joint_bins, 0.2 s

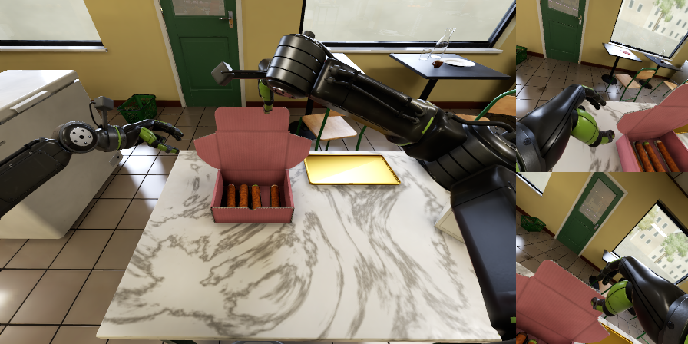R joints 92 20 -69 100 35 -87 65, 586 -12 329, 45 5 -89, 89 8 45, 34, tips 15 22 125, 24 71 125, 6 71 125, -10 40 66, -22 39 59. L joints 62 62 -57 89 99 -38 39, 599 249 193, 13 -79 -60, -99 -14 -3, 52, tips 15 -13 125, 24 -80 126, 6 -80 125, -10 -40 66, -22 -39 60. Torso joints 374. Base. Camera 106 3 547, 72 1 -69, 1 -100 0

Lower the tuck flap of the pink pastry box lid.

132 113 125 105 119 126 132 89 128 128 128 128 128 128 128 128 128 128 128 128 128 128 128 130 126 125 126 122 129 145 137 128 128 128 128 128 128 128 128 128 128 128 128 128 128 128 128 128 128 128
